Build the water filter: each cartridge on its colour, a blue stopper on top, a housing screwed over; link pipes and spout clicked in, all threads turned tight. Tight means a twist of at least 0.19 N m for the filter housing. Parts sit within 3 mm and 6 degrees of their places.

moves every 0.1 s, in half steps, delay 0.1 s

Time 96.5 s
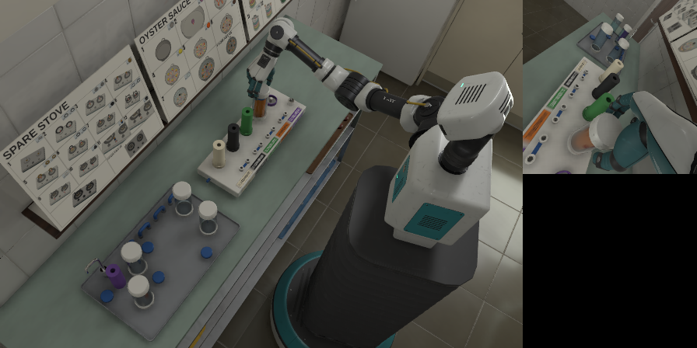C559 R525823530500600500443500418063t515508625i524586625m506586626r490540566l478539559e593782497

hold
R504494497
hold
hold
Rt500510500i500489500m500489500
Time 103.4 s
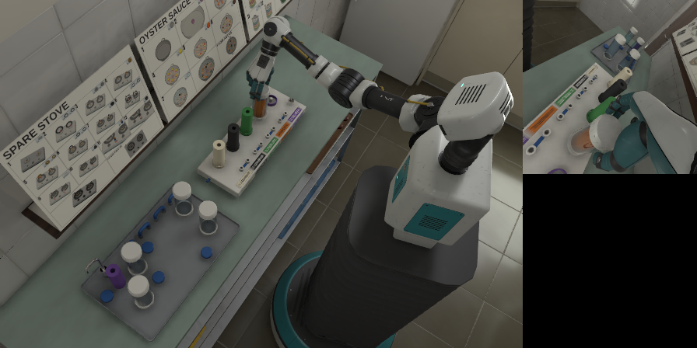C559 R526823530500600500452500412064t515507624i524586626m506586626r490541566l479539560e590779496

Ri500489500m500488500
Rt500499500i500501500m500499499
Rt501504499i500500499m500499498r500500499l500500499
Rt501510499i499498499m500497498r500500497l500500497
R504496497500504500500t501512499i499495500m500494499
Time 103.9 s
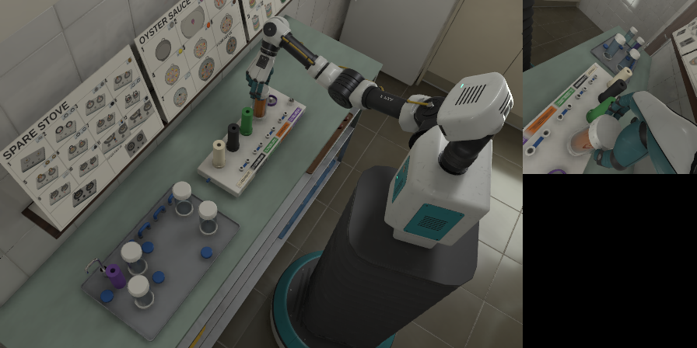C559 R525823529500600500452500412055t515512625i524582626m506581626r490541566l479539560e589779496

R502496498500530500500i499494500m500493499r500500497
R502496498500558500500t501512499i499492500m500490499r500500497l501501498
R504496497500580502500i499492499r500500497l501501498
R504496497500594502500t500512498r500500497l501501498
R504496497500602500500r500500497l500500498
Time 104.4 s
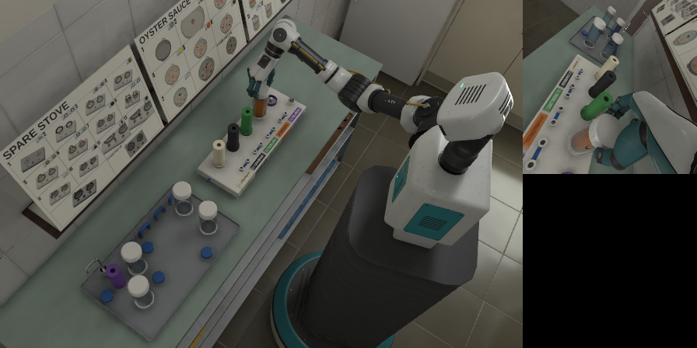C559 R526823530500600500426500433052t516514624i524581626m506581626r490541562l479540555e601787498

R502496498500606500500
R502496498500610500500m500491498r500501497l500500498
R502496498502610500500
R502496498502608500500
R502496498502608500500m500492498r499501498l500501499
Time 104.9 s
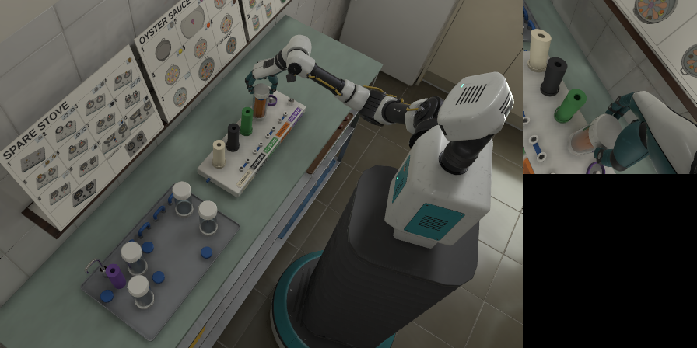C559 R526823530500600500401500516052t516514624i524581625m506581626r490541558l479540553e617800493

R502496498502608500500
R502496498502608500500
R502496500502608498500
R502496500500608498500
R502496500502608498500t499514499i500494500r500501499l500501499
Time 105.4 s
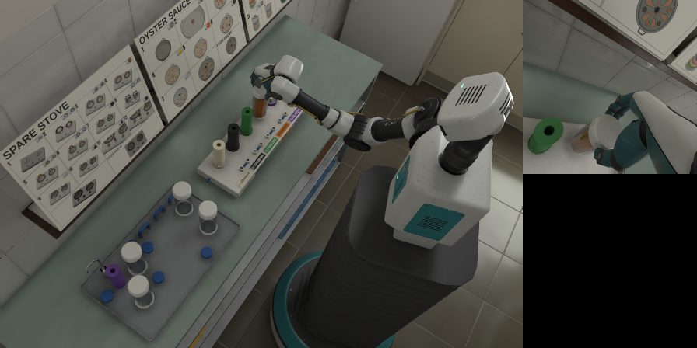C559 R526823529499600499453500588052t516513624i524580625m506580625r490542556l478541552e603808474

R502496500502608498500
R502496498502608498500
R502496498502606500500
R502496498502592500500
R504494497500554500500
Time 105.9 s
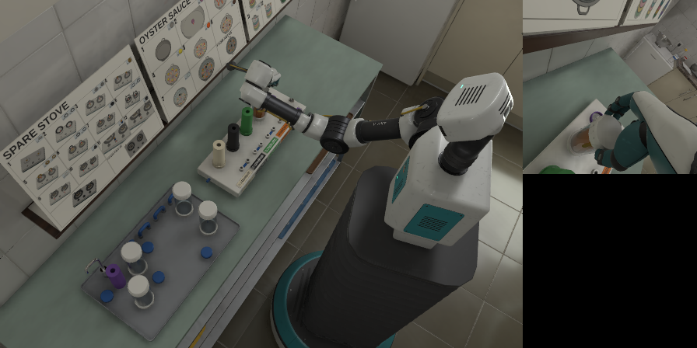C559 R525824529500600500542500591052t514513624i524579626m507580625r490543555l478542551e582797467

R504494497500518500500t503514498i499496499
hold
hold
Rt501509500i499497500m500496500
Rt499501500i500499500m500499500
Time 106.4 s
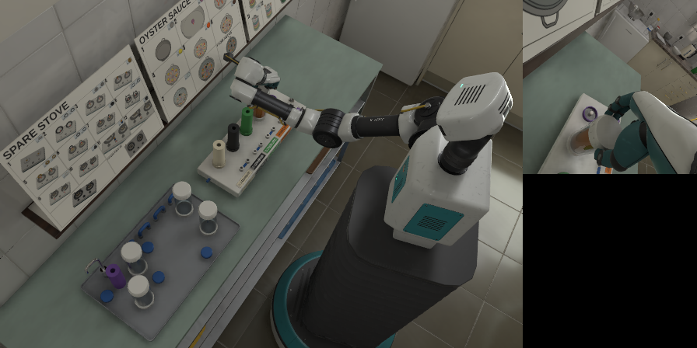C559 R526824529500600500562500578052t515513624i524579625m507580625r490543555l478542551e577792467

Rt499498500i500501500m500502500
R502496500t499496500i500504500m500504500
Rt499495500i500507500m500506500r500499502l500499501
Rt500496500l501497503
Rt501499500i500503500r500500505l501497506
Rr500499504l501499504
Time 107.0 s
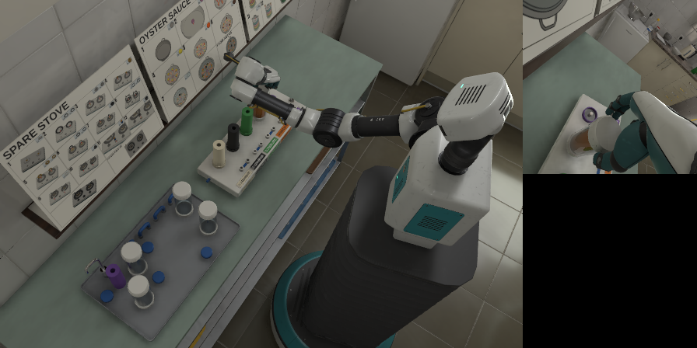C559 R526823530500600500562500578064t514507624i524586625m507586626r490542557l478540552e577792468

R501496496500486500500r500499507l500500502
R501496496500448500500l500500502
R502498498500412500500r500499504
R504498497500396500500r500500502
R504496497500394500500l501500502
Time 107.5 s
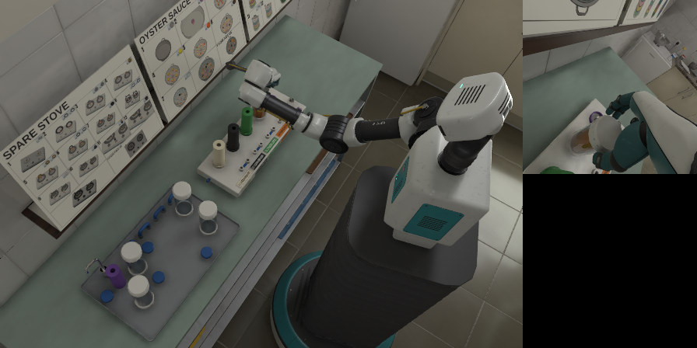C559 R525824530500600500527500596064t515507624i524586625m507586626r490540565l478539557e583799467

R502496498500392500500r500500501
R500496498500392502500
R500496498500394502500l500500501
R502496498500394502500
R501496496500394500500
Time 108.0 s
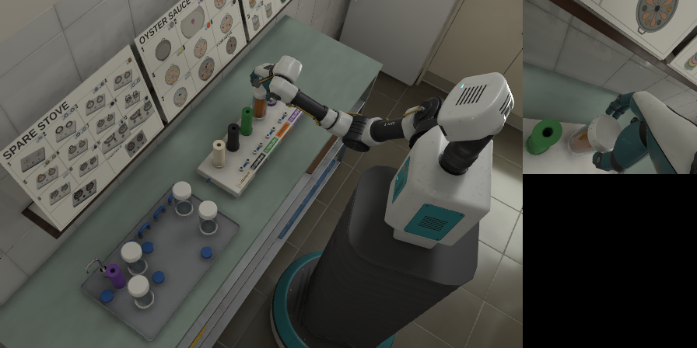C559 R526823530501600500440500580064t515507624i524586625m507586626r490540566l479539559e604807475

R501496496498392500500
R502496498498392500500
R502496500498394500500
R502496500496394501500
R500494498496394501500
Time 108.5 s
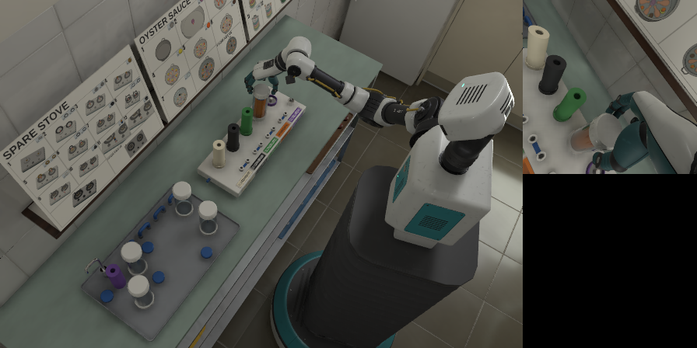C559 R526824530501600501400501500064t515507624i524586625m507586626r490540566l478539559e617799493

R500494498496392503500
R500494498498396502500
R500496498498406500500
R500496498500416500500
R501494496500438500500
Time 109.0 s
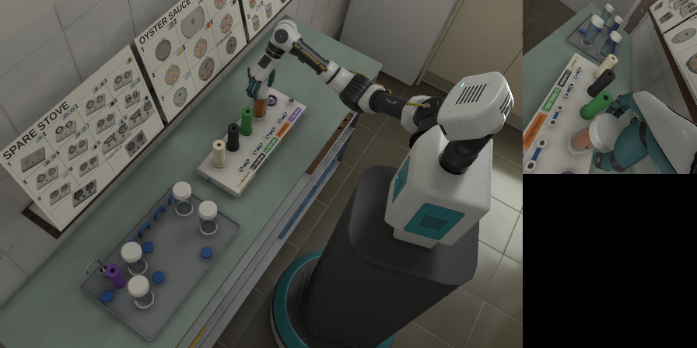C559 R526824530500600500435500424064t515507624i524586625m507586626r490540566l478539559e600786498

R503492493500468500500
R505494495
hold
hold
Rt500507500i499493500m500493500
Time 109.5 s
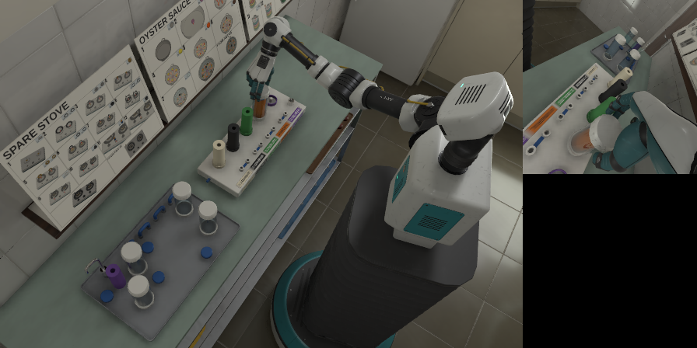C559 R526823530500600500452500412064t515507624i524586625m507586626r490540566l478539559e590779496

Rt500512500i499488500m500488500
Ri500488500m500488500
Rt500499500i500500499m500499499
Rt500505500i500499500m500499499r500500499l500500499
Rt501511498i499497499m500497498r500500497l501500497
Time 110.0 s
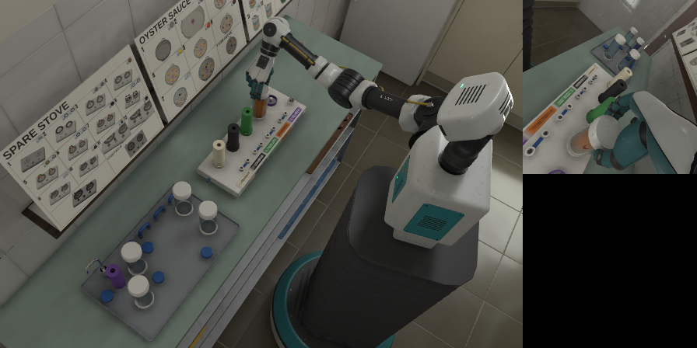C559 R525823529500600500452500412054t515512625i524580625m507580626r490540566l478539559e589779496

R502496500500508500500t501513499i499495500m499494499
R502496500502534500500t501513498i499492499m499492498r500500497
R504496497502560500500i499491499m499491498r500500497l501501498
R504496497500580500500l501501498
R504496497500596500500t500512499r500500497l500500498
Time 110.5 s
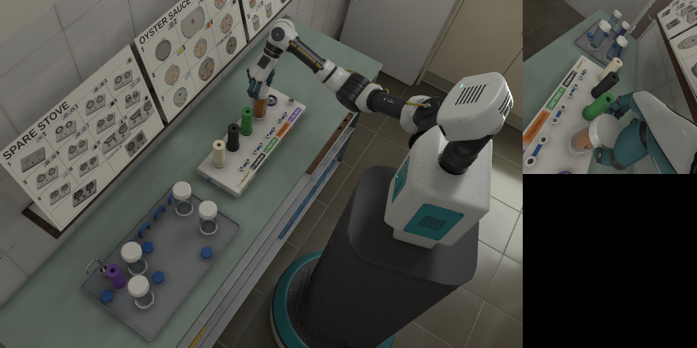C559 R526824530500600500430501428051t515514624i524581625m506581625r490540562l479540556e597784497

R502496498500604500500m500492499r500500497l500500498
R502496498500608502500
R502496498500608502500r500501497l500501498
R502496498502608502500
R502496498502608500500
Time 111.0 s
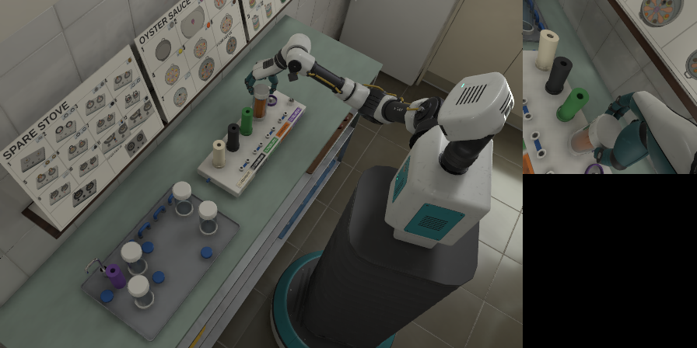C559 R526824530500600500400500509052t516514625i524581625m506580625r490540558l479540553e617797495

R502496498502608500500t499513498r500501499l500501499
R502496498500606500500
R502496500502606500500
R502496500502608498500r499501499
R502496500502608498500
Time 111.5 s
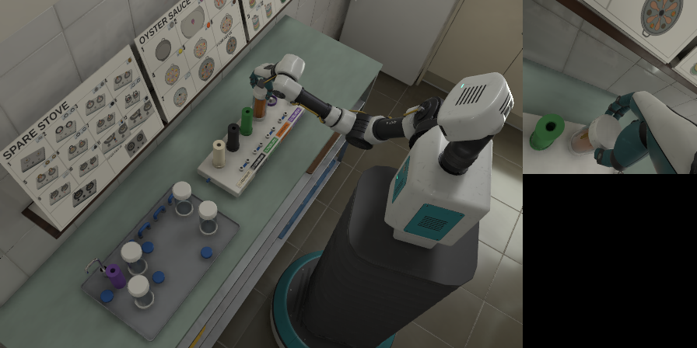C559 R526824529499600499446500584052t515513624i524580625m506579625r490542557l478541551e607807477

R502496500502608498500
R502496500502608498500
R502496500502608498500
R502496498502608500500
R504496497502590500500t501514499i499495500m500495499r500501499
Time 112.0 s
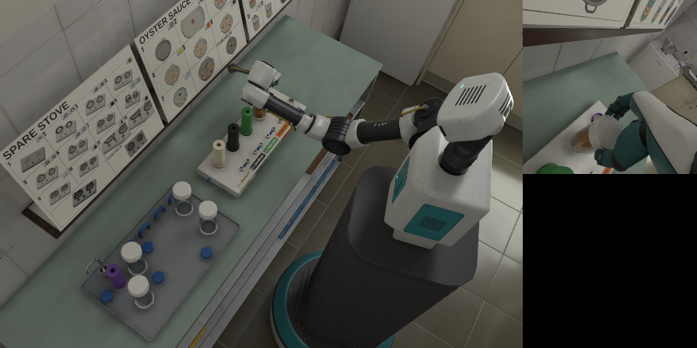C559 R525824530500600500535500594052t514512624i524579625m506579625r490542556l478542551e585800467

R504494497500550500500
R504494497500516500500
Rt502515499m500494499
hold
Rt502512499i499495500m500495499
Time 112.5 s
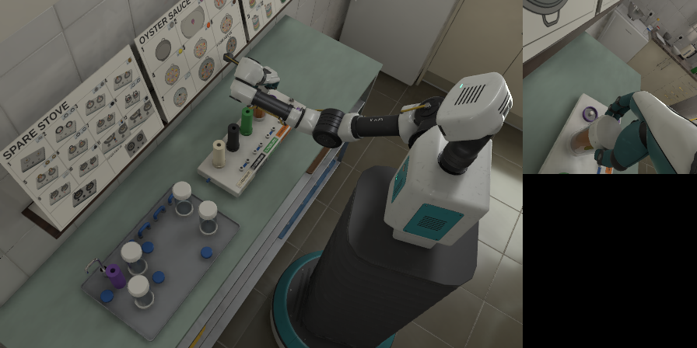C559 R526824529500600500562500578052t514513625i524579625m506579625r490543556l478542551e577792467

Rt500504500i500498500m500498500
Rt499499500i500501500m500501500
Rt499497500i500503500m500503500
Rt499495500i500505500m500505500
Ri500505500m500506500r500499502l500499503
Rt500497500r500498506
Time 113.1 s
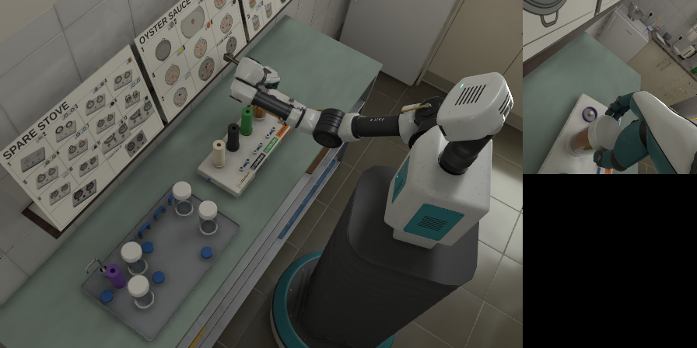C559 R526824529500600500562500578058t514509625i524582626m506582626r490543556l478542551e577792468

Rt501500500r500499504l501498506
R500498498500496500500r500499503
R500498498500462500500r500498504l500500503
R502498498500420500500l500500502
R506496497500392500500l500500502
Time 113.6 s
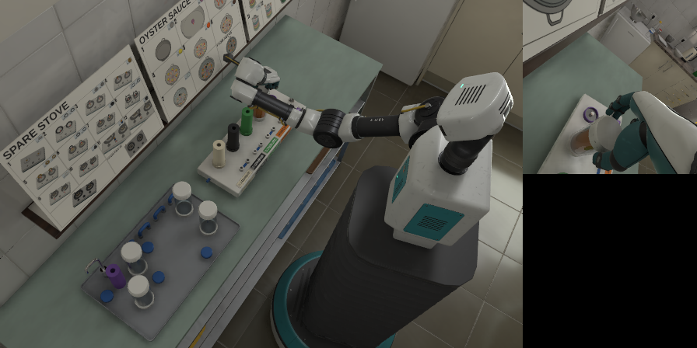C559 R525824530500600500556500583064t515507625i524585626m506586626r490541562l479539557e578794467

R504494497500388500500r500500502
R502496498500386500500
R500498498500386502500r500501501
R502498498500384502500r500501501
R502496498500386502500
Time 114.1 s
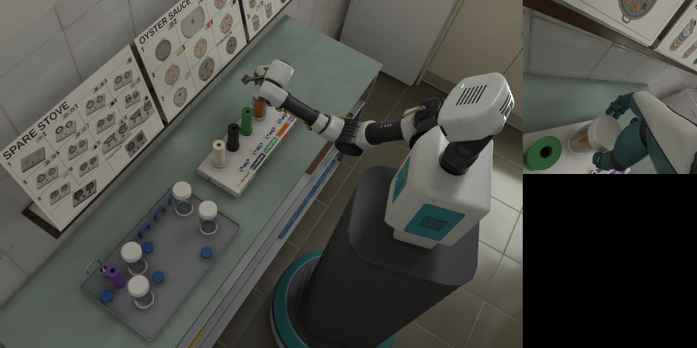C559 R526824530501600500465500594063t515507625i524585626m506586626r490539565l478539559e599807471

R501494496498386500500
R501494496498386500500
R502496498498388500500
R502498498498390500500
R500496498496392503500
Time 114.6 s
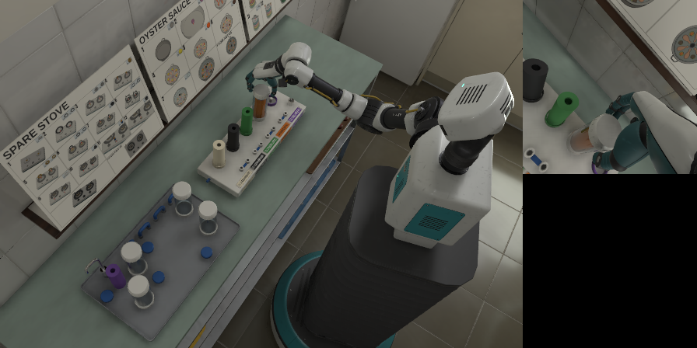C559 R526824529501600501403501523063t515507625i524585626m506586626r490540566l478539559e616801491

R500494500496396503500
R500494500498400500500
R500494500498400500500
R499496496498408500500
R501494496498428500500
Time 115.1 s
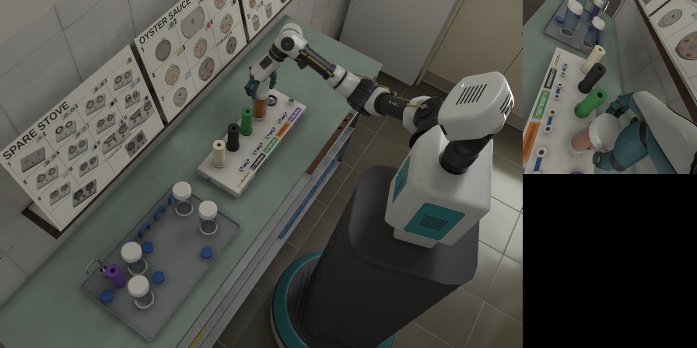C559 R526824530500600501421501439063t515507625i524585626m506586626r490540566l478539559e604789498

R501494496500446500500
R504494497502456500500
R504496497502458500500
R503496495500460500500
R501494494500472500500
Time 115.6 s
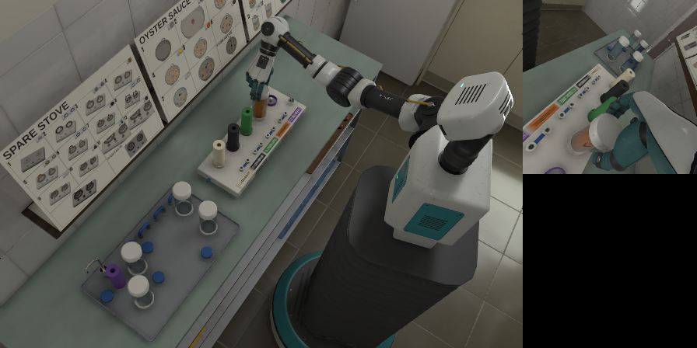C559 R526824530500600500459500409063t515507625i524585626m506586626r490540566l478539559e586775496

hold
hold
hold
hold
R505496495
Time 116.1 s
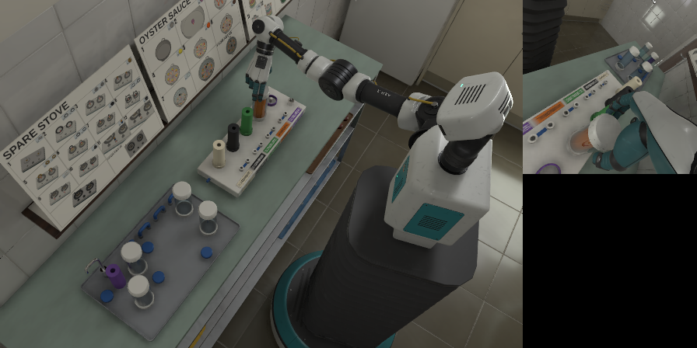C559 R525824530500600500471500404063t515507625i524585626m506586626r490540566l478539559e580768495

Rt500509500i500490500m500489500
Rt500510500i500489500m500488500
Rt500510500i500489500m500488500
Rt500500499i500499499m500498499
Rt501509499i499497499m500496498r500500498l501500499
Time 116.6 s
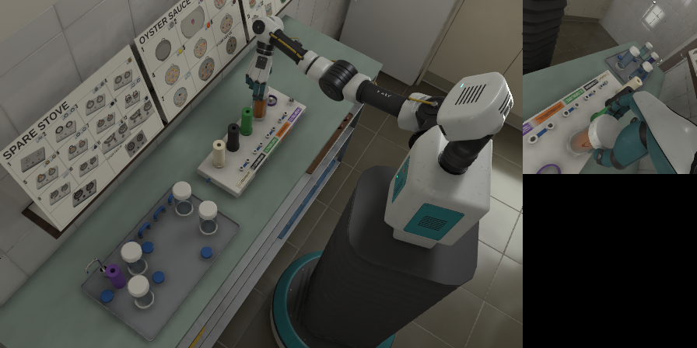C559 R525824529500600500471500404052t515512625i524580626m506579626r490540566l478539559e580768495

Rt501517497i499493499m500492497r500500497l501500497
R504494499500508500500t501520497i499490499m500490497
R504494497502522500500t501520497i499488499m500487497r500500497
R504494497502536500500i499487498r500500497l500500498
R506494497500542500500l501500498
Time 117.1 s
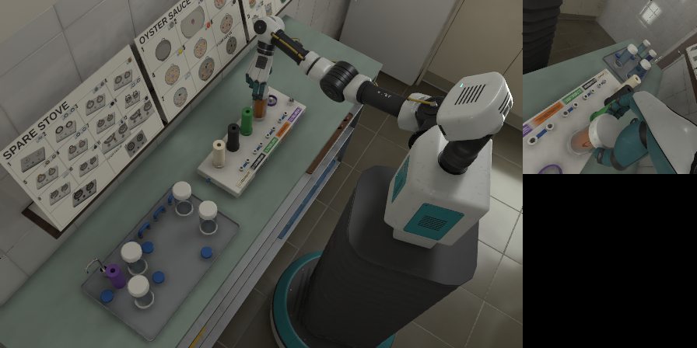C559 R525824530500600500465500406051t515515624i524581625m507580625r490540563l479540556e583772495

R504494497500544500500t502519497m499487497r500500497l500501498
R504496499500550500500
R504496499502570502500t504520497r500501497l500500498
R504494499500588502500t503520497l500501498
R504496497500602500500
